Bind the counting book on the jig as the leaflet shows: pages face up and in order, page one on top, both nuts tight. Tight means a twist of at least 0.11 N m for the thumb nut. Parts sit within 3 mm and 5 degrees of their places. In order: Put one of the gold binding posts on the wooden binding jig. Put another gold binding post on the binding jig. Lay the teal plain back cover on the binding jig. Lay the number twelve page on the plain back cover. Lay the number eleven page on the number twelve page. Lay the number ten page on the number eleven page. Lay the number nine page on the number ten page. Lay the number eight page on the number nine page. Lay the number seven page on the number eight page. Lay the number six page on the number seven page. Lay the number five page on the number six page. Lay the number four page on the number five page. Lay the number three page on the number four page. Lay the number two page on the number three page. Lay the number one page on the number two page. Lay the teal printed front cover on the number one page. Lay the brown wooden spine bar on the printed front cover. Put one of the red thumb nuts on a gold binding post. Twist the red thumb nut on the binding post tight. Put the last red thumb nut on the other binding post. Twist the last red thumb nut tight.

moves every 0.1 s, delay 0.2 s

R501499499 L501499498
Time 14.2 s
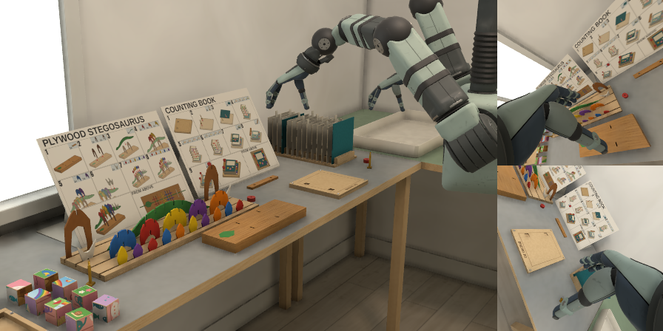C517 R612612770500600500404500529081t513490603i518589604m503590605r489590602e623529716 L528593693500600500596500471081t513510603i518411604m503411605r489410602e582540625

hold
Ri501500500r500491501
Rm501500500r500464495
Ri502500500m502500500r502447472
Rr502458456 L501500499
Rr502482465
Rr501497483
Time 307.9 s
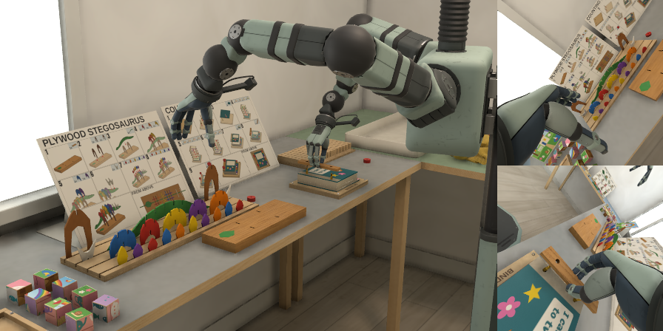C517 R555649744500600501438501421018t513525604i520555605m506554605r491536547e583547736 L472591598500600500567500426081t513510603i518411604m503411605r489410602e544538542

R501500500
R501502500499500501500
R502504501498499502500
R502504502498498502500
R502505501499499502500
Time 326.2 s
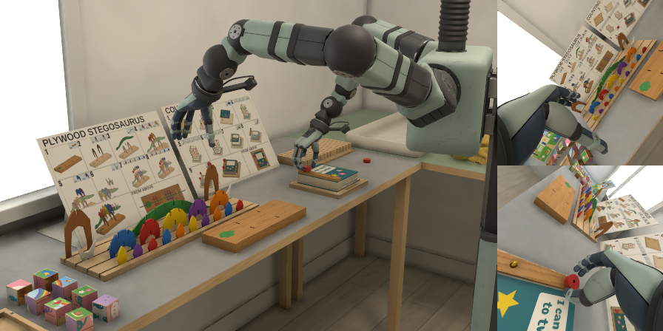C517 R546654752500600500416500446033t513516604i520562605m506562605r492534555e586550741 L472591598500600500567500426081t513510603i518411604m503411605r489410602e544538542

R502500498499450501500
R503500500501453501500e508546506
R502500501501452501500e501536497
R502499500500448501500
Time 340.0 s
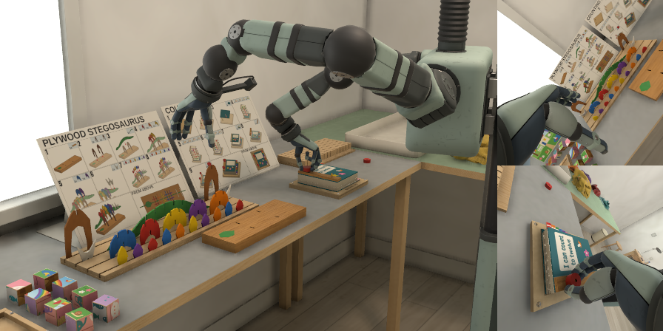C517 R546654751501600500600499504018t514522605i520553606m505553605r491536547e565575713 L472591598500600500567500426081t513510603i518411604m503411605r489410602e544538542

R502498500500481500500t500499500m500501500
R502498501500466500500i499501500m500501500
R502498501499452501500t500499500m500501500
R501498500499445501500t500496500i500505500m500505500
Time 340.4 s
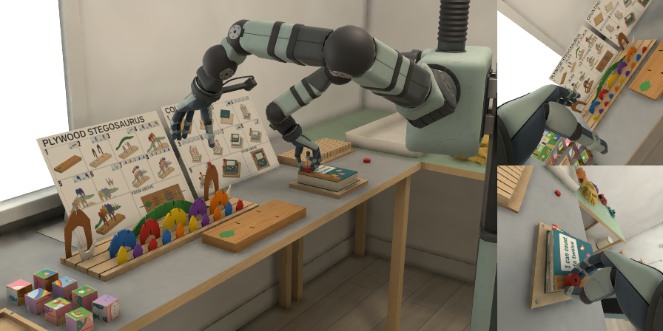C517 R547654751501600500598500519022t513520605i520555606m505554605r491536547e565570714 L471591598500600500567500426081t513510603i518411604m503411605r489410602e544538542

R501498500500445501500t499494500i500510499m500507500r500499504
R501499500500445501500t499497500i500507499
R501500500499445501500i500503499m501503500r500499504e508473501
R501500501499446501500t500501500r501499504
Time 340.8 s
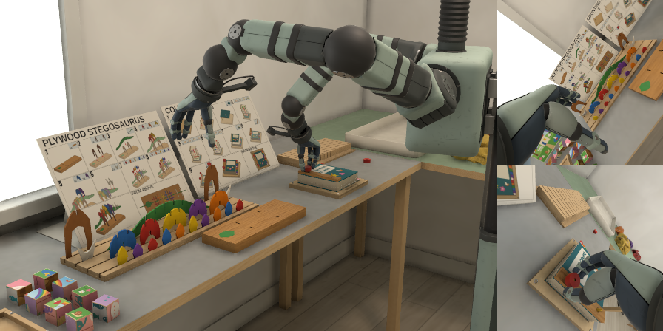C517 R547654751501600500557500582030t513516605i520560606m505559605r491536548e569553718 L472591598500600500567500426081t513510603i518411604m503411605r489410602e545538542

R501499501499447501500i500499500r501499504
R502499501499449501500
R502499501500451501500
R501499501500453501500
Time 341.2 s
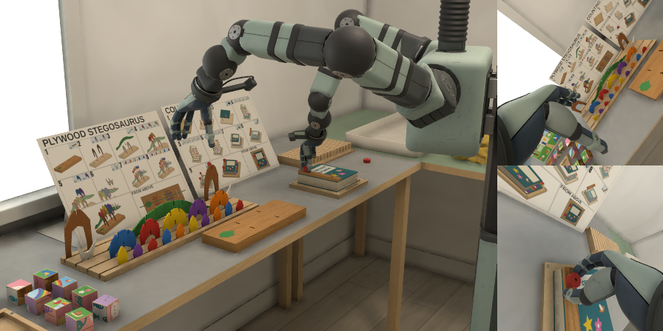C517 R546654751501600499487501599034t513516605i520563605m505562605r492535553e574542720 L471591598500600500567500426081t513510603i518411604m503411605r489410602e544538542

R500499501499454501500
R499499501499453501500
R500499501499451502500
R500499501499448502500
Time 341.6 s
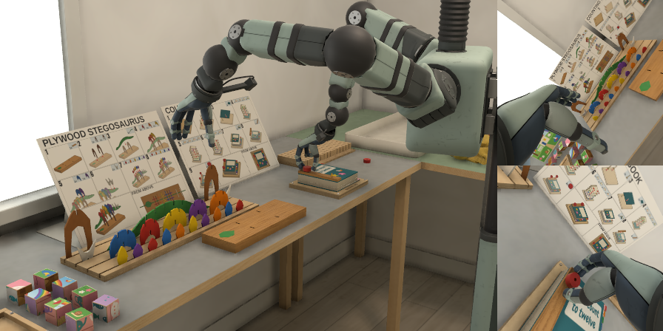C517 R547654751501600500419501558034t513516605i520562605m506562605r492534555e583538731 L472591598500600500567500426081t513510603i518411604m503411605r489410602e544538542

R500500501499446501500
R501500500499445501500
R501500499499445501500
R501500499500444501500
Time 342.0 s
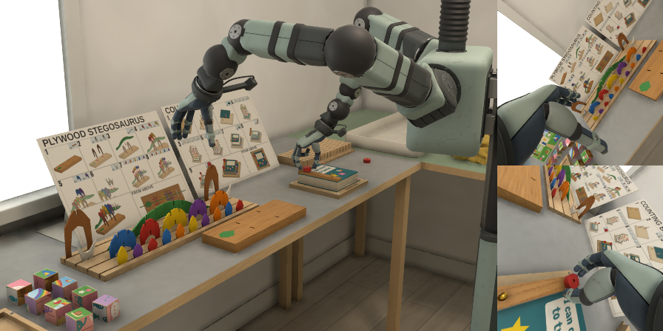C517 R546654752500600500400500495034t513516605i520562605m506562605r492534555e589544740 L472591598500600500567500426081t513510603i518411604m503411605r489410602e544538542

R502500499500445501500
R502499498499446501500
R502500497499447500500
R502500499500448500500e503548502
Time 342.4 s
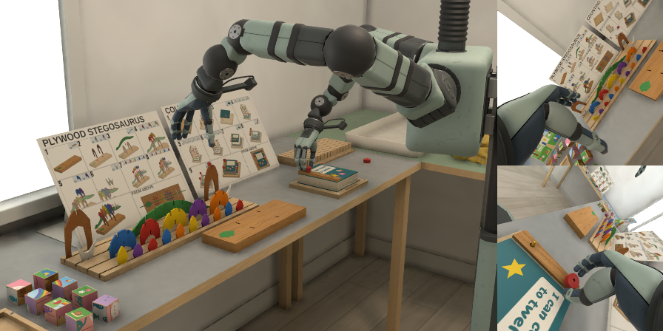C517 R546654752500600500437500422034t513516605i520562605m506562605r492534555e587558743 L472591598500600500567500426081t513510603i518411604m503411605r489410602e544538542

R503500502501447501500
R503499501500446501500
R502500499500446501500
R501500498500451500500
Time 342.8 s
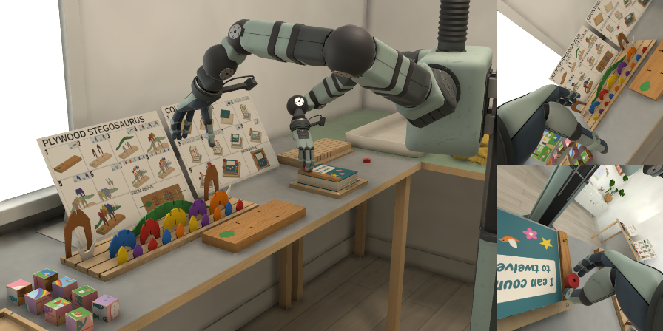C517 R547654751500600500513500401034t513516605i520562605m506562605r492534555e587577744 L472591598500600500567500426081t513510603i518411604m503411605r489410602e544538542

R501500498500470500500
R502499499500490500500
hold
hold
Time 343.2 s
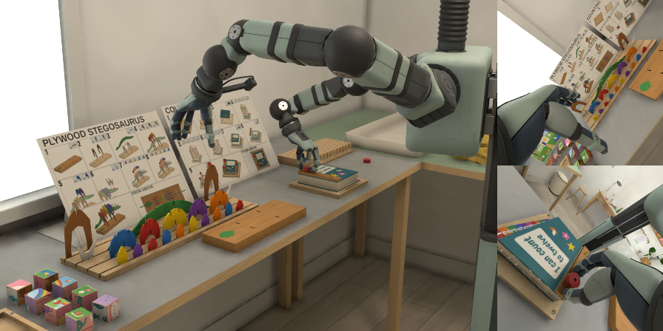C517 R547654751500600499578499438034t513516605i520562605m506562605r492534555e581584736 L471591598500600500567500426081t513510603i518411604m503411605r489410602e544538542

R502499500500501500500t500503500i500498500m500498500
Rt500506500i500495500m500495500
R502499499500502500500t500506500
Rt500506500i500495500m500495500
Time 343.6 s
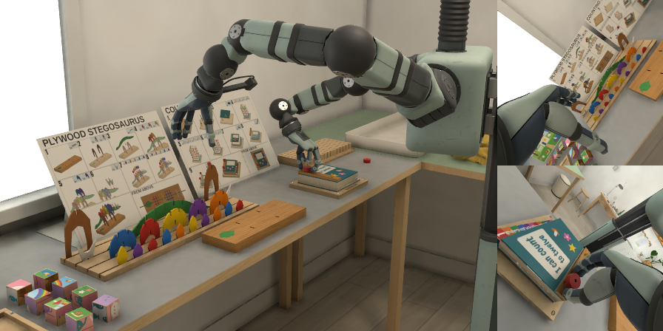C517 R547654752500600499579499439032t513517605i520562605m506561605r492534555e581584736 L472591598500600500567500426081t513510603i518411604m503411605r489410602e544538542

R502499500500503500500t500501500i500495500m500495500
R502500500500505500500i500495500m500495500
R502500499500510500500t500504499i500499500m500499500
R502499499501518500500t501511497i500499499m500498499r500500499
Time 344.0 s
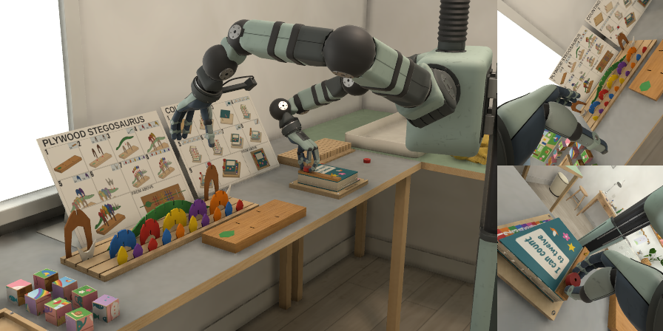C517 R547654751500600499578499437022t513521605i520556605m506556605r492534555e581584736 L471591598500600500567500426081t513510603i518411604m503411605r489410602e544538542

R501499500501535500500t501517496i499496499m499496498r500500497
R501499500500549500500t502517495i499494498m499494497
R502498500500553499500t502515496i499492498m500492497r500500498
R502498498500552499500r500500498
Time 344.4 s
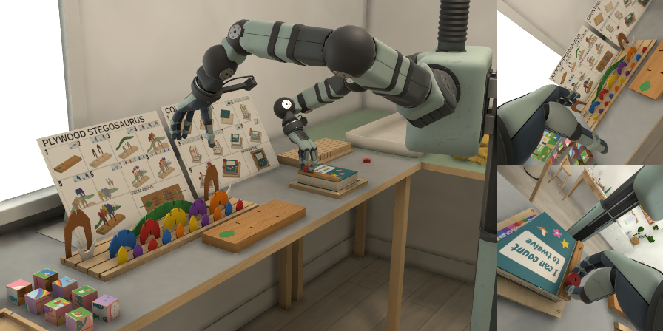C517 R547654752500600500553500415020t512523604i520556605m505555606r492534554e584581740 L471591598500600500567500426081t513510603i518411604m503411605r489410602e544538542

R501498498500554499500t503514496r500500498
R501498499500556500500r500500498e498450496
R500498500501557500500
R501498500501556500500t503515496r500500498
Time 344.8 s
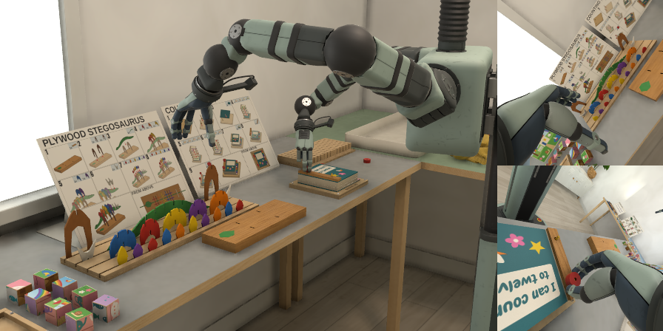C517 R547655752501600500476500403019t512523604i520555605m506554605r492534551e587567744 L472591598500600500567500426081t513510603i518411604m503411605r489410602e545538542

R501498500501556500500
R501498500500557499500
R501498499500557499500r500501499
R501498499501557499500
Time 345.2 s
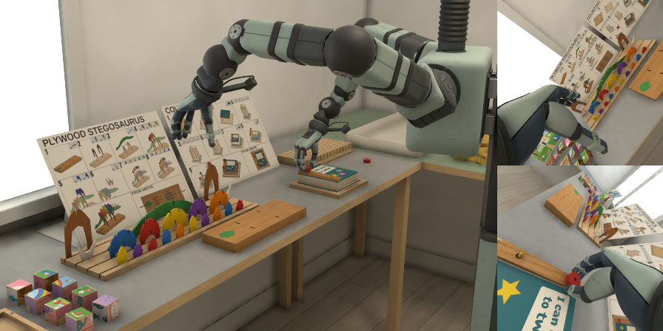C517 R547655752500600500411500455019t512523605i520555605m506554605r492534549e589549742 L472591598500600500567500426081t513510603i518411604m503411605r489410602e544538542

R501499499501552500500
R501499499501548500500t504515496r499501499
R500499499501546499500
R500499499501545499500
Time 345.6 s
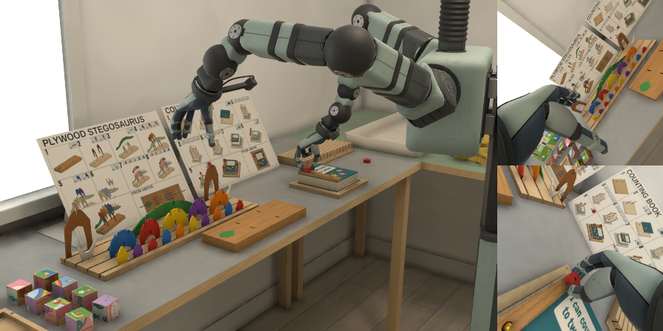C517 R547655752501600499407501536019t512523605i520555605m506554605r492535548e586540736 L472591598500600500567500426081t513510603i518411604m503411605r489410602e544538542

R500499499501545499500
R500500499501549499500
R500500499501555499500
R500500499501557500500
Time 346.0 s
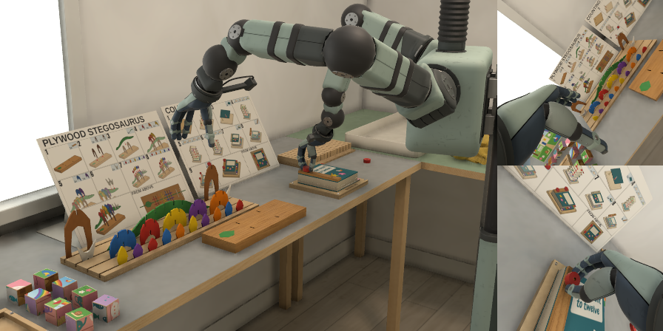C517 R547654752501600499444501583019t513523605i520555605m506554605r491536547e577540724 L471591598500600500567500426081t513510603i518411604m503411605r489410602e544538542

R500500499501557500500
R501500499500558499500
R501500500500558499500
R502501500500558499500
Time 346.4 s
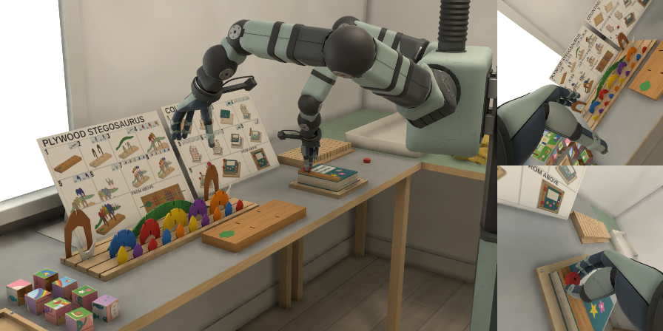C517 R547654752500600501532499595019t513523605i520555605m506554605r491536547e570549718 L471591598500600500567500426081t513510603i518411604m503411605r489410602e544538542

R503501500500556499500
R502501499500547500500e494544488
R501501498500535501500
R502501499499521500500
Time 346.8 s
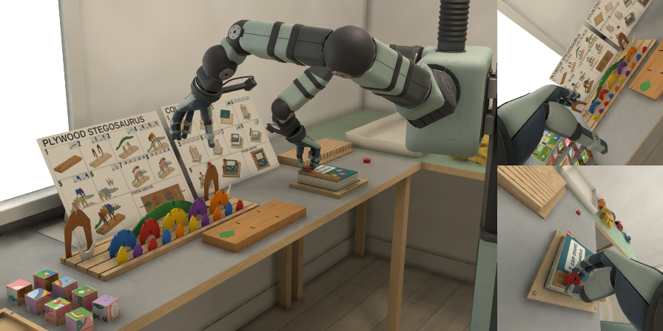C517 R547654752501600501593499538019t513523605i520555605m506554605r491536547e566566715 L471591598500600500567500426081t513510603i518411604m503411605r489410602e545538542

hold
hold
hold
R502500500500499500500t502514496m499495498
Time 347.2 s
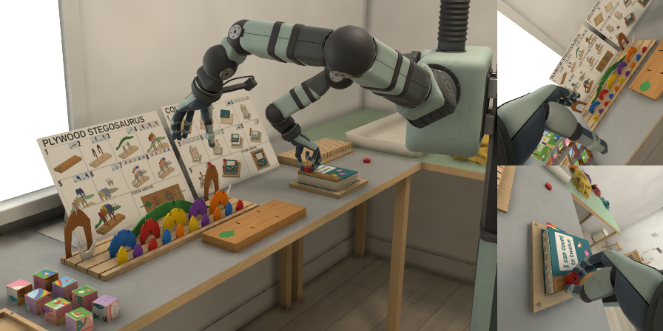C517 R547654751500600500600500504019t513523605i520555605m506554605r491536547e565575713 L472591598500600500567500426081t513510603i518411604m503411605r489410602e545538542

R502499500500497500500t501506499i499497499m500498499
R502499500500490500500t500499500i500501500m501500500
R503499500500481501500m501501500
R503498501499466501500i500501500m500501500e503466507
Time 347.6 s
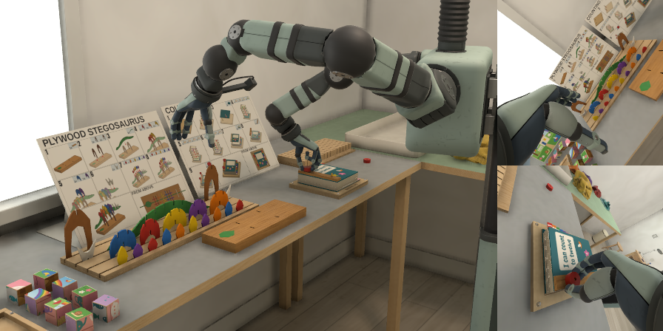C517 R546654751501600500600499506019t513523605i520556605m505554605r491536547e565574713 L471591598500600500567500426081t513510603i518411604m503411605r489410602e544538542

R502497501499452500500t499500500i500501500
R501498500499446501500t500499500i500502500m500502500
R501499500499444501500t500495500i500505500m500506500r500499501
R501499500500445501500t499495500i500505500m500507500r500499504
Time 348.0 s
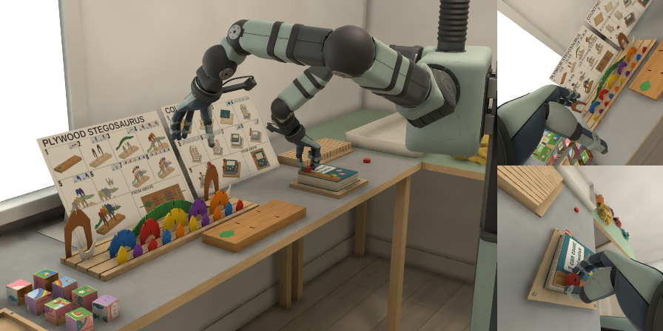C517 R547654751501600500585499552023t514521605i520557605m506556605r491536547e567561716 L471591598500600500567500426081t513510603i518411604m503411605r489410602e544538542

R501499500500446501500m500505500r501498505
R501500500499446501500t499499500r501498505
R501500501499447501500r500499504
R501499501499449501500r500500503
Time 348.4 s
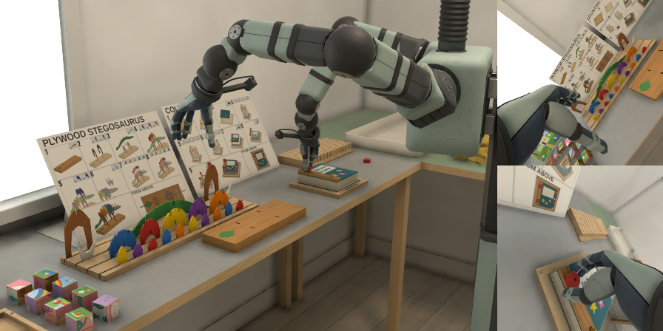C517 R547654751501600500518500598033t513516605i520562606m506562605r491535550e570546717 L472591598500600500567500426081t513510603i518411604m503411605r489410602e544538542

R501499501500452501500
R501499501500453501500r500500501
R501499501499454501500
R500499501499453502500
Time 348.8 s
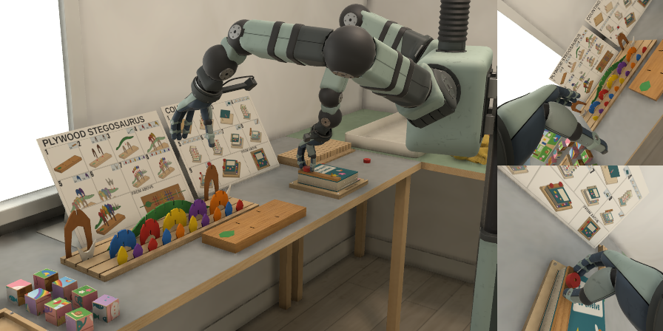C517 R547654751501600499451501587034t513516605i520562606m506563605r492534554e577539724 L472591598500600500567500426081t513510603i518411604m503411605r489410602e544538542

R499499502499450502500
R500499501499448501500m499499500
R500499500499446501500
R501500500499445501500
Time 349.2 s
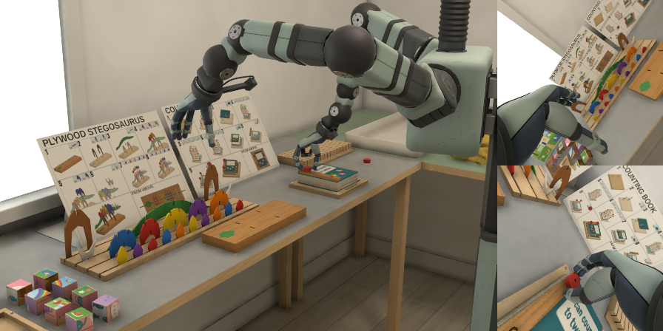C517 R547654752500600500403501526034t512516605i520562606m506563605r492534555e587540736 L472591598500600500567500426081t513510603i518411604m503411605r489410602e544538542

R501500500500444501500
R501500499500445501500
R501500498499445501500
R502500498499445501500
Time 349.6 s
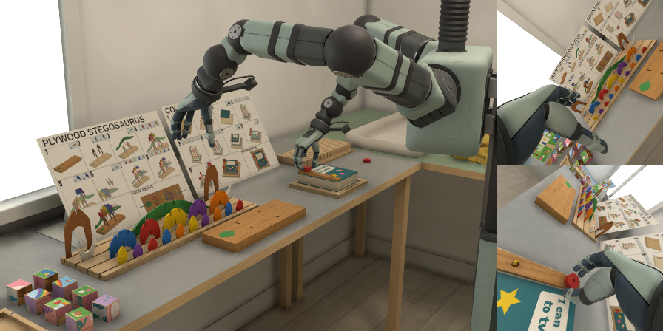C517 R547654752500600500416500446034t512516605i520562606m505562605r492534555e588550742 L472591598500600500567500426081t513510603i518411604m503411605r489410602e544538542

R502500498499448500500
R502500500500449500500e504548502
R503500502501449501500
R503499500500448501500
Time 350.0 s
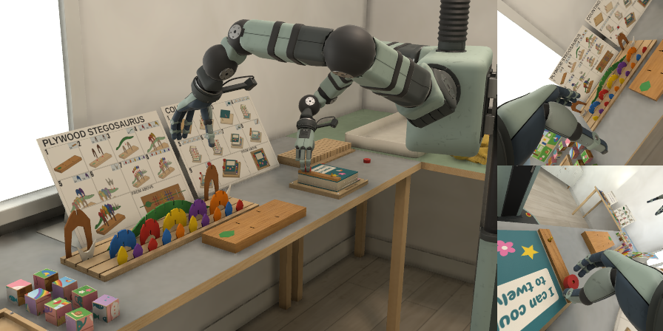C517 R546654751500600499483499401034t512516605i520562606m505562605r492534555e587569744 L472591598500600500567500426081t513510603i518411604m503411605r489410602e544538542

R503500499500445501500
R501499498500449500500
R501499498500468500500
R502499499500489500500
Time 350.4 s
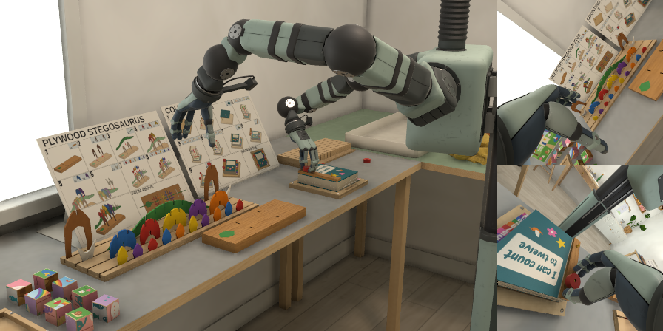C517 R547654752500600500559500419034t512516605i520562606m505562605r492534555e584582740 L472591598500600500567500426081t513510603i518411604m503411605r489410602e544537542

hold
hold
R502499500500501500500t500504500i500498500m500498500
Rt500507500i500494500m500495500
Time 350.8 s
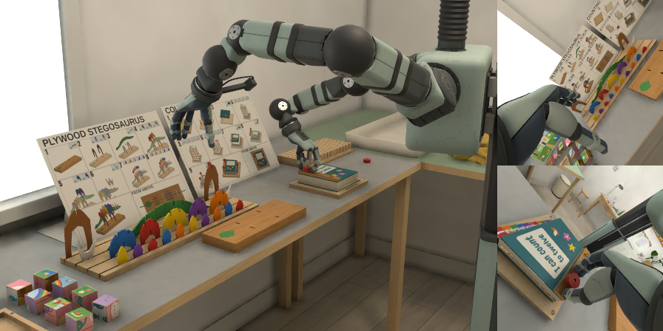C517 R547654751500600500579500439034t512516605i520562606m505562605r492534555e581584736 L472591598500600500567500426081t513510603i518411604m503411605r489410602e544537542

R502499499500501500500t500507500m500495500
R502499499500502500500t500507500i500494500m500495500
R502499500500503500500t500501499i500494500m500495500
R502500500500505500500i500494500m500495500
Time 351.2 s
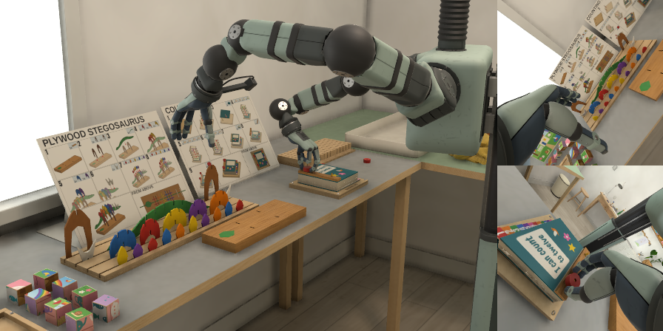C517 R547654752500600500579499438024t513521605i520558606m505558605r492534555e581584736 L471591598500600500567500426081t513510603i518411604m503411605r489410602e544537542

R502499499500511500500t500505499i499498500m500499500
R502499499500519500500t501512498i499497499m500499499
R502499500501534500500t502518496i499495498m500497498r500500498
R501499500501548500500t503519495i499492497m500493497
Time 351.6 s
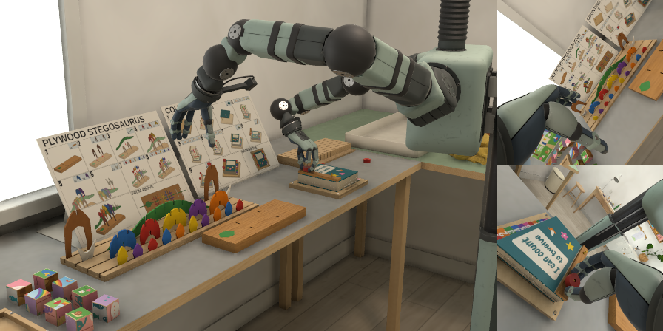C517 R547654751501600499572499431021t512520605i521554606m505554606r492534555e582584737 L472591598500600500567500426081t513510603i518411604m503411605r489410602e544537542

R501498499500552500500t503517495r500500497
R502498498500551499500i498491497
R501498498499552499500r500500498
R500498499500555500500r500500498
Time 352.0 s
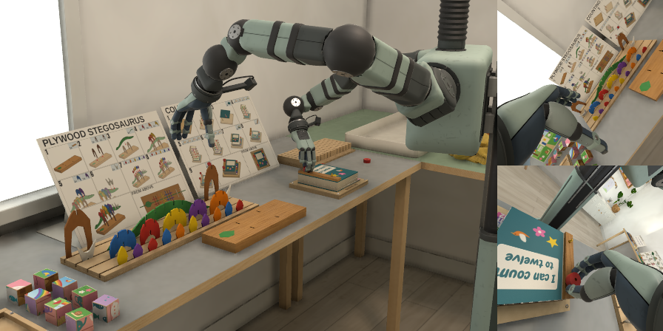C517 R547655752500600500526500403018t512524605i521555606m505555605r492534553e588576744 L471591598500600500567500426081t513510603i518411604m503411605r489410602e544537542

R500498500501556500500
R500498500501557500500r500500498e503458494
R501498499501557500500
R501498499500556499500
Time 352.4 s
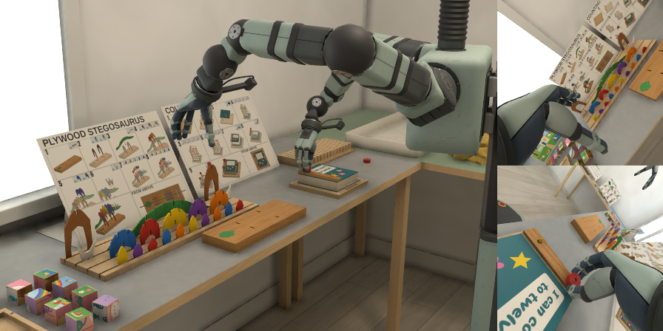C517 R547655752501600500448500414018t512524605i520555606m505554605r492534551e586557742 L472591598500600500567500426081t513510603i518411604m503411605r489410602e544537542

R500498500500556499500t504516495m500493497r500501498
R500499500501556499500
R501498499501552500500
R501498499501548500500
